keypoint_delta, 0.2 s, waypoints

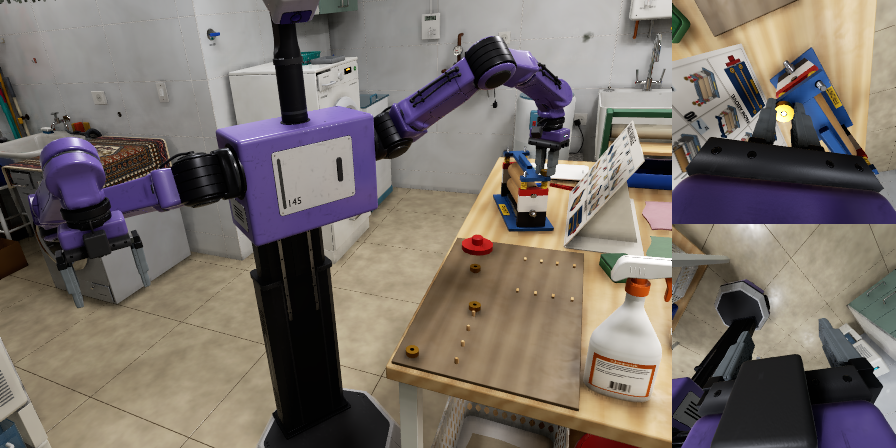R -411 391 671, 0 100 0, -87 0 -49, 94. L 565 470 1289, 0 100 0, -57 0 82, 24. Base. Camera 661, -4 42 91, 100 9 0

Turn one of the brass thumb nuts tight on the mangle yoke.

R500500500 L501500498526500502472501502 B500500500
